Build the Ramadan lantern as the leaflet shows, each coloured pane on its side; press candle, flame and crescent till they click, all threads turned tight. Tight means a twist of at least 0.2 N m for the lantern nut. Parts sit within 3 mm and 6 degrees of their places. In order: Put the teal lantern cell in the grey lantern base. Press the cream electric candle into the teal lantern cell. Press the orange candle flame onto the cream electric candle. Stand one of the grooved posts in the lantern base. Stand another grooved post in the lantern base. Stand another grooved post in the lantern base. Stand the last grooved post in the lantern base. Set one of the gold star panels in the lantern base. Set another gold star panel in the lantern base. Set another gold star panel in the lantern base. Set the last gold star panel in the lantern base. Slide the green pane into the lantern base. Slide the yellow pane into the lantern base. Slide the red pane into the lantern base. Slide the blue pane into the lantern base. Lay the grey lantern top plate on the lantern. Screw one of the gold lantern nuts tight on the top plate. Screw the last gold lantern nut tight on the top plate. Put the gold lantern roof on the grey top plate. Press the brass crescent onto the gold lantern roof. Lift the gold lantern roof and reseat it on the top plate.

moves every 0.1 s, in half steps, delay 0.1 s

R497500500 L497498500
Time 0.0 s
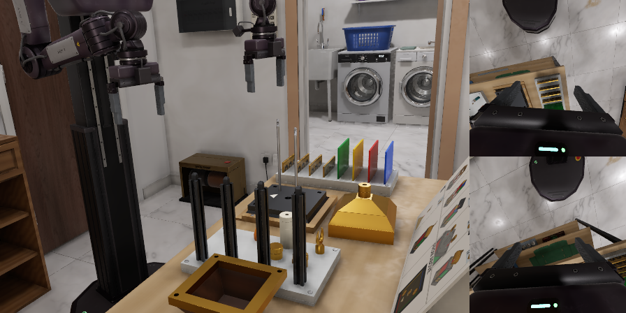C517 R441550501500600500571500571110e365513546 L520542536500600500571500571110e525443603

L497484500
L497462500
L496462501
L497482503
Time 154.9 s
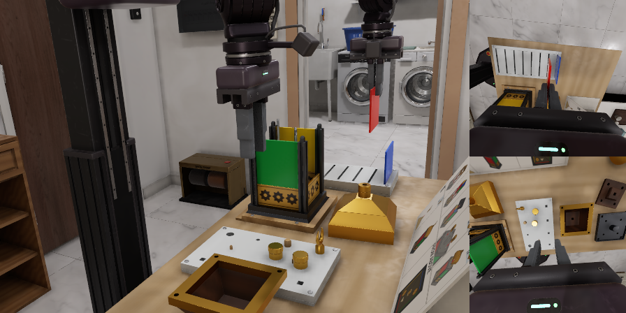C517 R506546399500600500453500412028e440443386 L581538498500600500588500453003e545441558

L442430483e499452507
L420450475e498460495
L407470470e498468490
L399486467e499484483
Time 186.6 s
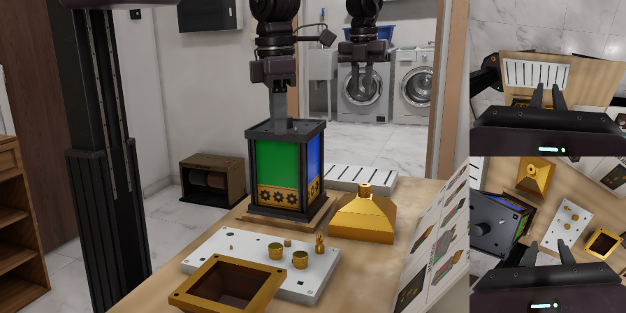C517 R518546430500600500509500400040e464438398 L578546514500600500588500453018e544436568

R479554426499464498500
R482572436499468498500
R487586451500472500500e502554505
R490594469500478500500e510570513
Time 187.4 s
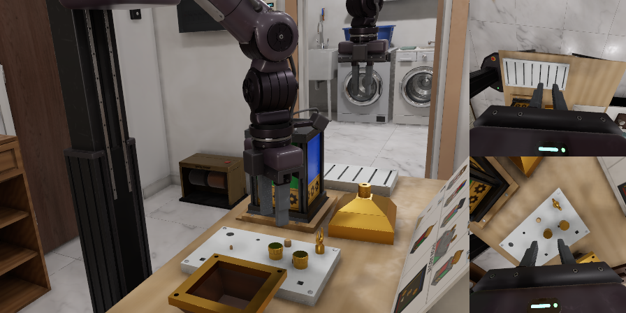C517 R514581411500600500545500411040e461458399 L579546514500600500588500453018e544436568

R496514502
R498502501
hold
hold
R497520499
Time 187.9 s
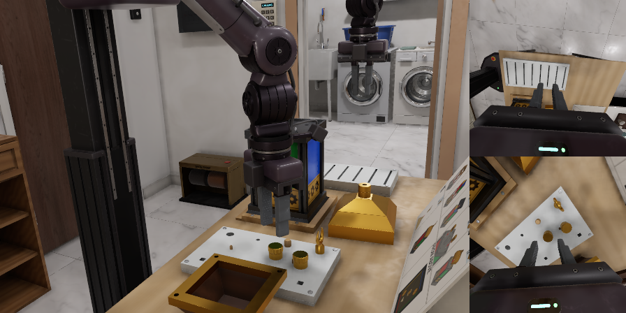C517 R514583411500600500545500411040e462459400 L578546514500600500588500453018e544436568

R497544499
R498552501
R498546501
R498526501
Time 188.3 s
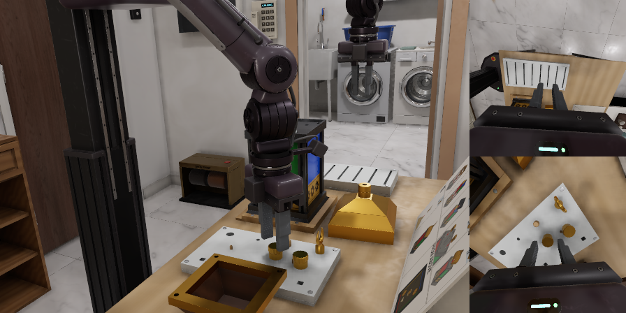C517 R514592411500600500545500411040e464467405 L578546514500600500588500453018e544436568

R497506499
hold
R498498501500500500460
R498498501
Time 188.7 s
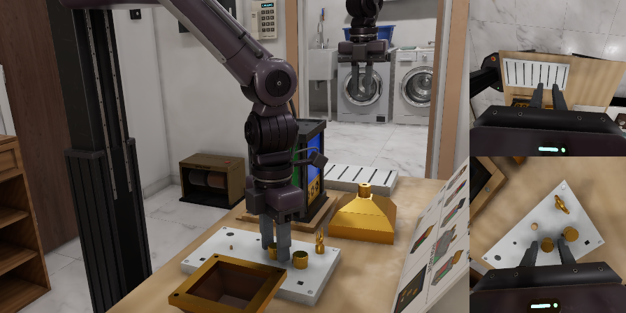C517 R514595411500600500545500411040e464468405 L578546514500600500588500453018e544436568

hold
hold
hold
hold
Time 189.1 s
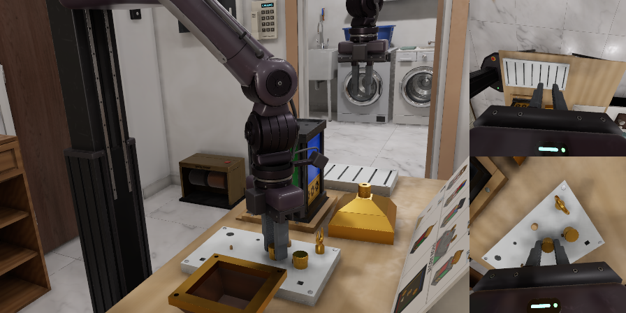C517 R514595411500600500545500411024e464468405 L579546514500600500588500453018e544436568

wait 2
R498480501500496500500
R498458501500492500500
R497432499500488500500
R496412500500482500500
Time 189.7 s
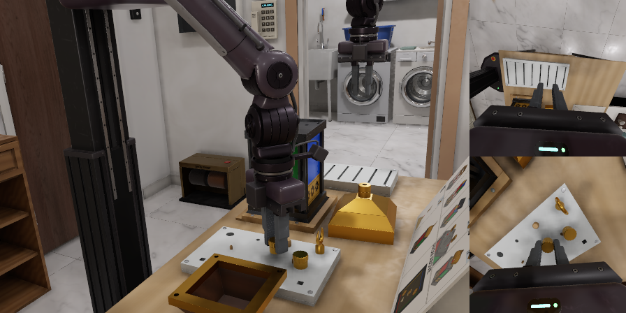C517 R514590411500600500548500412024e464465403 L579546514500600500588500453018e544436568

R496398500500476500500e481440467
R496392500501472502500e478442471
R497388499501472502500e483438477
R499390503500472500500e488434483
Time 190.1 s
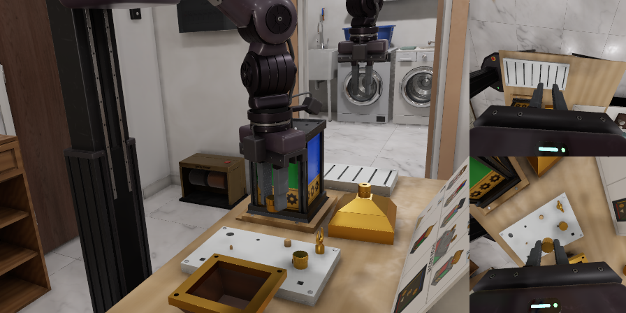C517 R514566411500600500564500423024e457447394 L578546514500600500588500453018e544437568

R500398513500470500500
R499410527501468502500
R503430549501466502500
R508454571500464500500
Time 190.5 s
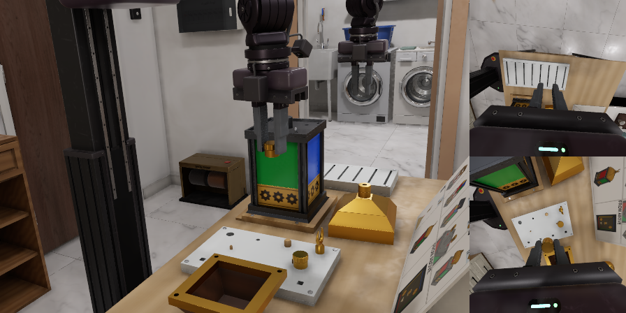C517 R514547413501600500579500438024e455437392 L578546514500600500588500453018e544436568

R510476590500462500500
R511490601500462500500
R511498607500462500500
R511500607500464500500
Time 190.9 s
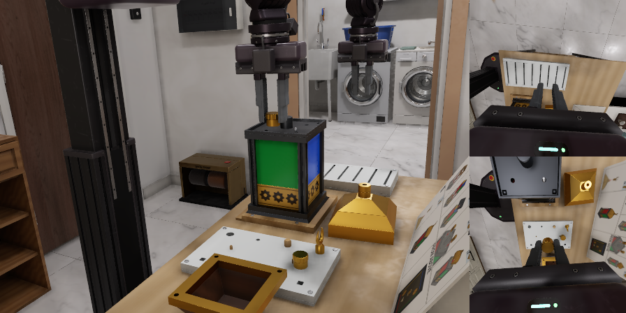C517 R517540432500600500593500463024e462433397 L578546514500600500588500453018e544436567

R511498607500464500500
R510498605500462500500
R510498603500462500500
R511500602502464499500
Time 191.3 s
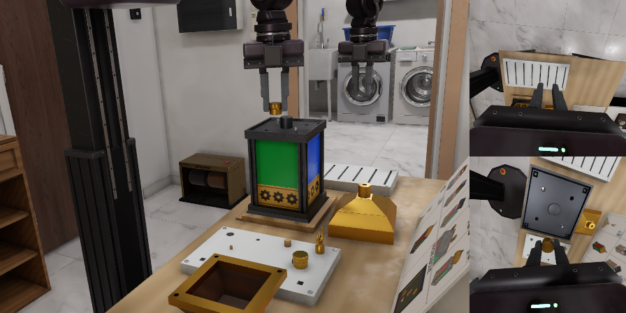C517 R520540456500600500600500491024e475434409 L579546514500600500588500453018e544436568

R509512593502468499500
R505522574500474500500
R502526548499482498500
R500524524501490497500
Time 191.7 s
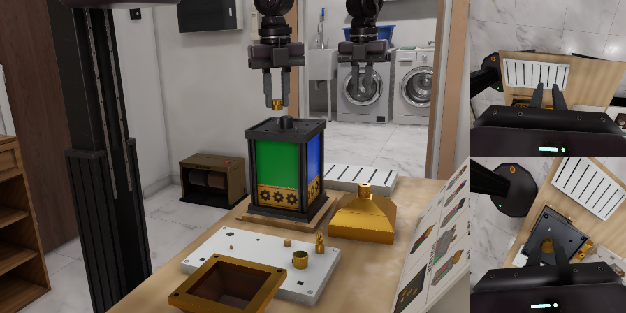C517 R522543476500600500599500516024e485436424 L579546514500600500588500453018e544436567

R499516507502496499500
hold
hold
R496498500
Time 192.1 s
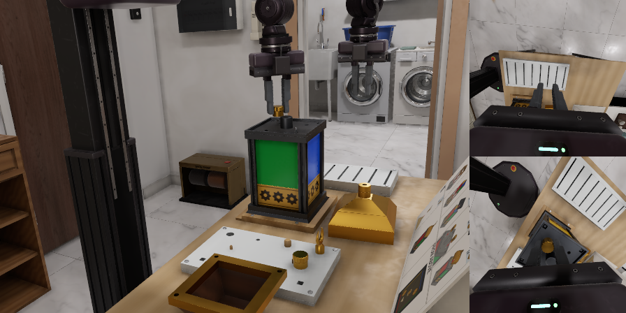C517 R523547479500600500598500520024e486439427 L579546514500600500588500453018e544436567

hold
hold
R496500500
R496504500
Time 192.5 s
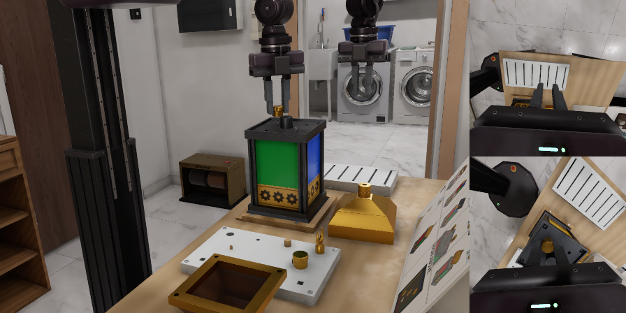C517 R523547479500600500598500520024e486439427 L579546514500600500588500453018e544436567

R497512499
R497518499
R496514500
hold
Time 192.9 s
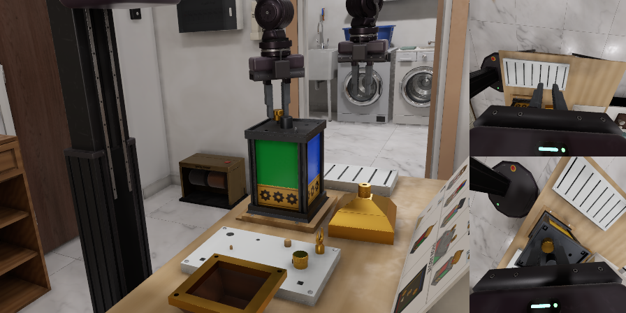C517 R523550479500600500598500520024e487441428 L579546514500600500588500453018e544436567

hold
R496500502500542500500
R496500502500588500500
R496500502500604500500
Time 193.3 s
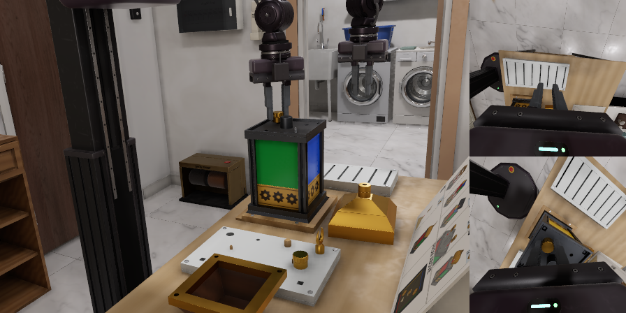C517 R523550479500600500600500498024e486444427 L579546514500600500588500453018e544436567

R496500502500604500500
R496500502500604500500e492532493
R498500501502606499500
R498500501502606499500
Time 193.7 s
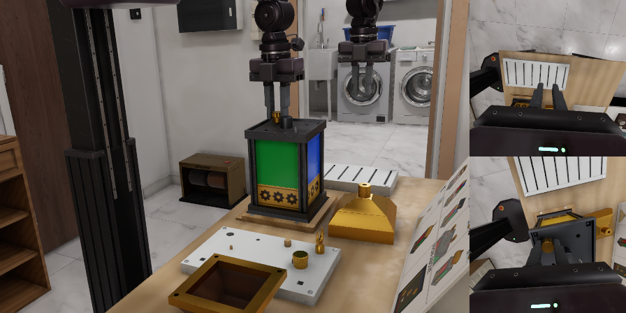C517 R523550479500600500576500435024e485449425 L579546514500600500588500453018e544436567

R498500501500606500500
R498500501500606500500e496522500
R498500501502606499500e501504502
R498500501499604498500e501498502
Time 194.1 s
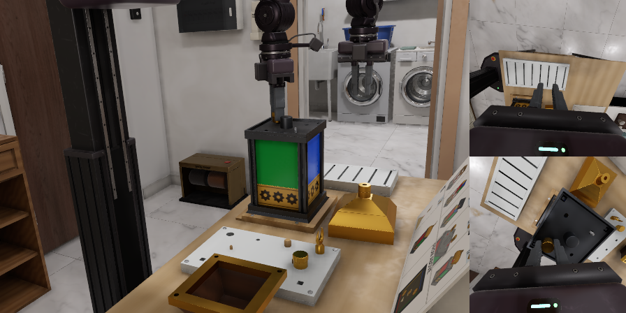C517 R522550479500600500506500400024e483455424 L578546514500600500588500453018e544436568

R498500501500604500500e502500504
R498500501502606499500e501502502
R498500501500606500500e498508501
R498500501500604500500e502502504
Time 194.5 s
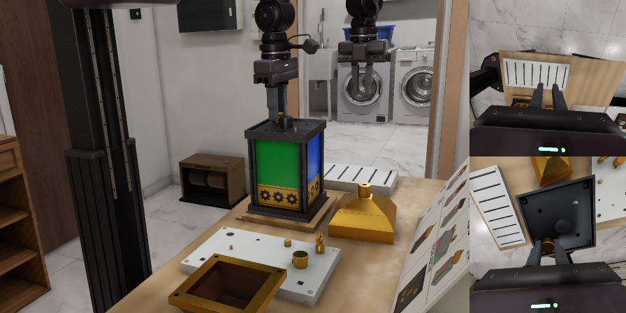C517 R523550479500600500433500426024e483455424 L578546514500600500588500453018e544436567

R498500501499604498500e501500502
R498500501499604498500e501498502
R498500501500604500500e497506499
R498500501502604499500e500502500
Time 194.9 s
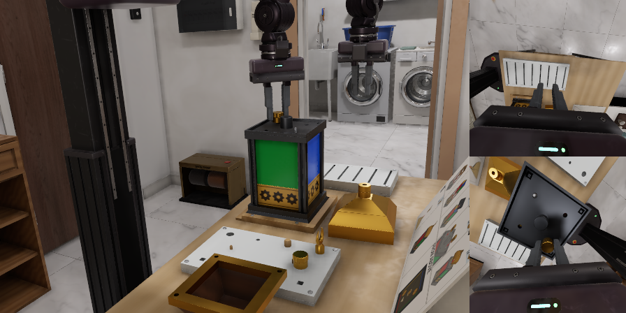C517 R523550479500600500400500496024e483455424 L579546514500600500588500453018e544436567

R497500499502604499500e500504500
R497500499500604500500e501500502
R496500500500604500500e501500502
R496500502500604500500e501500502
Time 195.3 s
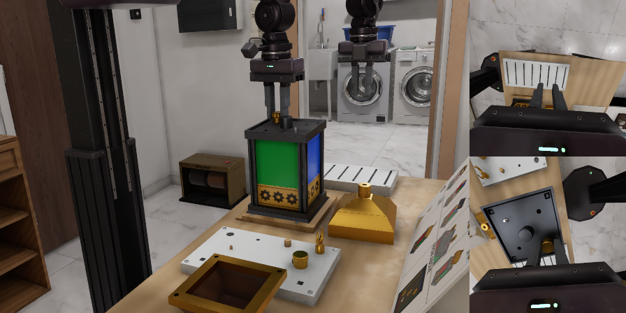C517 R523550479500600500427500568024e483455423 L579546514500600500588500453018e544436568

R496500502500604500500
R496500502500604500500e496516500
R496500502499598498500e502500504
R496500502500560500500
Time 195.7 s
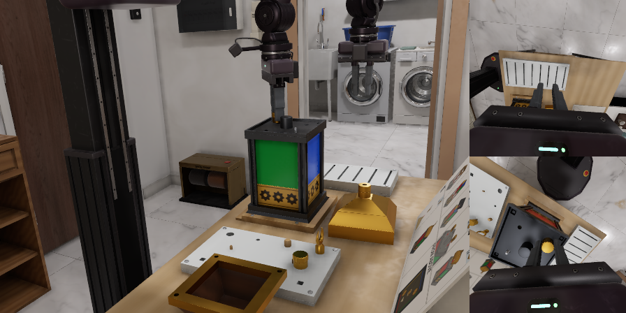C517 R523550479500600500498500600024e482457423 L579546514500600500588500453018e544436568

R496500502500522500500
hold
hold
R496500502500498500510
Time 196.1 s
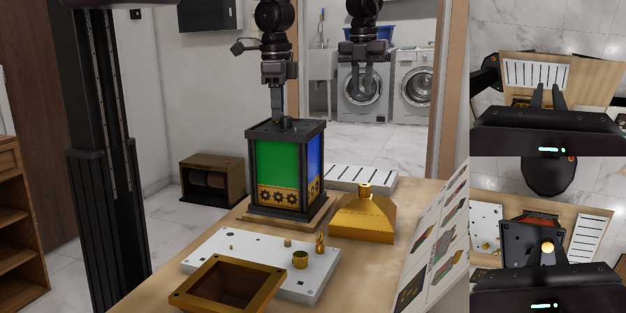C517 R523550479500600500525500597024e482457423 L579546514500600500588500453018e544436568

hold
hold
hold
R497498499500492500500
R497498497500454500500
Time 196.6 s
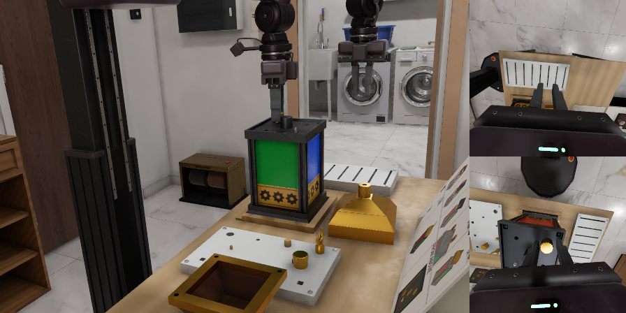C517 R523551480500600500523500597034e483457423 L579546514500600500588500453018e544436568

R497498497500414500500
R497498497500398500500e510468507
R497498499500394500500
R497498499500394500500e509464511
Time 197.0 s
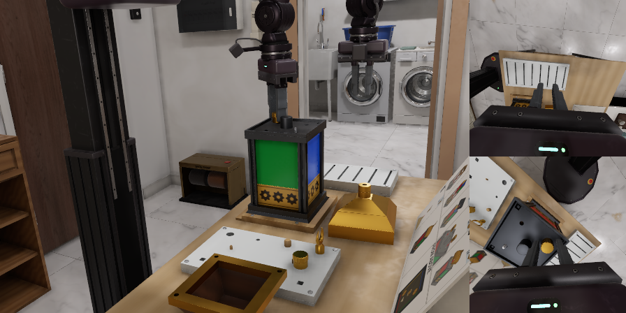C517 R523551479500600500462500593034e484453424 L579546514500600500588500453018e544436568

R497498499500394500500
R497498499502394499500
R496498500502394499500e511466515
R497498499500394500500
